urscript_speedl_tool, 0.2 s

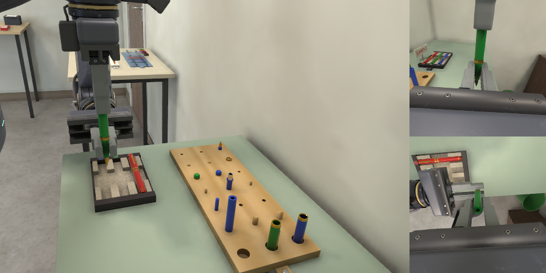R -145 162 441, 0 100 0, 37 0 -93, 19. L -144 239 438, 36 0 -93, -93 0 -36, 10. Base. Camera 374, 3 43 90, 100 -6 0

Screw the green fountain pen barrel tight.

speedl(in_tool([0.000, 0.002, -0.001, 0.00, 0.00, -2.22]), a=5) # right
rq_move(211) # right
speedl(in_tool([0.000, 0.000, 0.000, 0.00, 0.00, 0.00]), a=5) # left
rq_move(255) # left
set_base([0.000, 0.000, 0.00])
